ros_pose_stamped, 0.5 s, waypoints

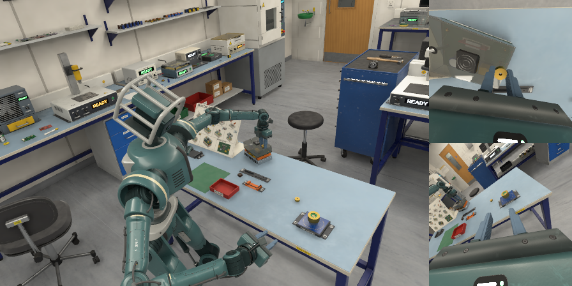R 495 -197 1013, 48 82 -31, 76 -56 -32, 36. L 410 643 900, -1 0 -100, 72 -70 -1, 24. Base. Camera 562 -984 1883, -24 84 -50, 97 21 -12
right_pose: {position: {x: 0.4950, y: -0.1966, z: 1.0135}, orientation: {x: -0.761, y: -0.277, z: -0.450, w: 0.376}}
right_gripper: {position: 0.0361}
left_pose: {position: {x: 0.4099, y: 0.6432, z: 0.9002}, orientation: {x: -0.921, y: -0.390, z: 0.004, w: 0.003}}
left_gripper: {position: 0.0243}
base: {forward: 0.0000, left: 0.0000, turn_left: 0.000}

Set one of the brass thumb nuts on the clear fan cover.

right_pose: {position: {x: 0.4954, y: -0.1965, z: 1.0133}, orientation: {x: -0.761, y: -0.278, z: -0.449, w: 0.377}}
left_pose: {position: {x: 0.4122, y: 0.6431, z: 0.8992}, orientation: {x: -0.951, y: -0.310, z: 0.004, w: 0.004}}
left_gripper: {position: 0.0383}
